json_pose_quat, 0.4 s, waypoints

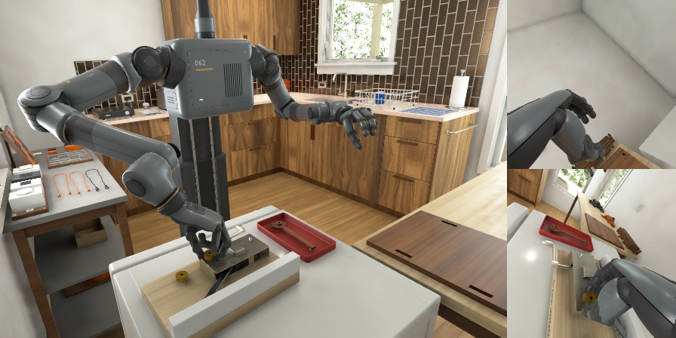R 495 -264 78, 1 0 -100, 52 85 1, 19, tips 16 30 123, 25 65 125, 6 64 125, -13 41 58. L 508 250 255, 70 -30 -65, -60 26 -76, 48, tips 17 -15 124, 26 -79 125, 6 -79 125, -13 -40 66. Camera 1046 -506 482, -78 53 -33, 57 82 -4
{"right": {"position": [0.495, -0.264, 0.078], "rotation": [0.007, 0.272, 0.962, 0.001], "gripper": 0.019, "thumb": [0.016, 0.030, 0.123], "index": [0.025, 0.065, 0.125], "middle": [0.006, 0.064, 0.125], "ring": [-0.013, 0.041, 0.058]}, "left": {"position": [0.508, 0.250, 0.255], "rotation": [0.231, -0.500, 0.758, -0.350], "gripper": 0.048, "thumb": [0.017, -0.015, 0.124], "index": [0.026, -0.079, 0.125], "middle": [0.006, -0.079, 0.125], "ring": [-0.013, -0.040, 0.066]}}

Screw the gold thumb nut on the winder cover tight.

{"right": {"position": [0.495, -0.260, 0.079], "rotation": [0.002, 0.579, 0.815, 0.008], "gripper": 0.004, "thumb": [0.018, 0.039, 0.121], "index": [0.024, 0.058, 0.123], "middle": [0.006, 0.059, 0.123], "ring": [-0.013, 0.042, 0.056]}, "left": {"position": [0.508, 0.249, 0.254]}}
